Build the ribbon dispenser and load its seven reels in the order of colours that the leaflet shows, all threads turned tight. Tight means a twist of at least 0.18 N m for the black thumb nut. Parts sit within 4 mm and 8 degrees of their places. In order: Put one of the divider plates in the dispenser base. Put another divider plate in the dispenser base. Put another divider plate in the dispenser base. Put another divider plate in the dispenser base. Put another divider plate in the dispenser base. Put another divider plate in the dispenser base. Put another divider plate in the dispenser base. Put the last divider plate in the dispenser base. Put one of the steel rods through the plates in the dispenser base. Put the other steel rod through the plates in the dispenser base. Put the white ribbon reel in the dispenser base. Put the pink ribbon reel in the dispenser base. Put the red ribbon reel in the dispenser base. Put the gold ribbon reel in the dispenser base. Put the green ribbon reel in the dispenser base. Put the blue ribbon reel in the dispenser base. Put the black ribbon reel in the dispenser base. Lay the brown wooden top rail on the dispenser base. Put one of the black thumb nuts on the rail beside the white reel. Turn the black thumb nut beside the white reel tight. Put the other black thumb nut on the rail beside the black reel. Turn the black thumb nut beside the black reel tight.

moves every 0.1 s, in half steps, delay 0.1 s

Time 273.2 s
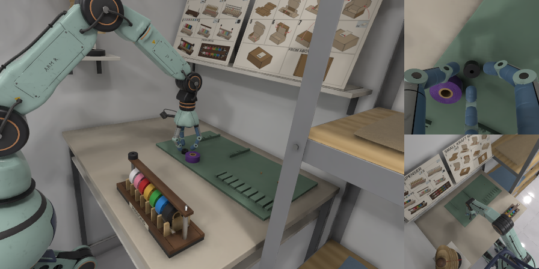C522 R492602470500600500562500578039t500473646i524514646m476513647e434490427

R500516500t500504500i496498500m504498500
Rt500504500i496498500m503499500
Rt500502500i497498499m504498499
Rt500510496i487492494m513493494
R500502500t500513494i483490491m517490491
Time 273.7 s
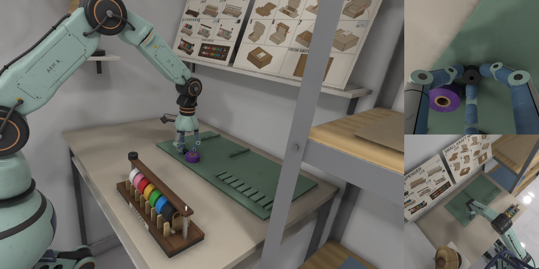C522 R492606470500600500562500578026t500479646i518511647m482510646e436491428

R500498498t500510496i488493494m512493494
R500480494t500510496i487493494m512493494
R501458484500498500500t500509496i488494494m511493494
R502444454500490500500
R504440421500478500500
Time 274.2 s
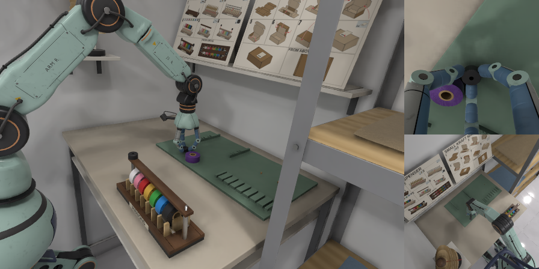C522 R493602469500600500562500579022t500480646i517509646m484509646e434489427

R506442401500466500500
R507450395498460500500t500510496i487493494m512493494
R507456391498454500500t500511495i486492493m513492493
R507460391498450500500m514492493
R507464389498446500500m513492493
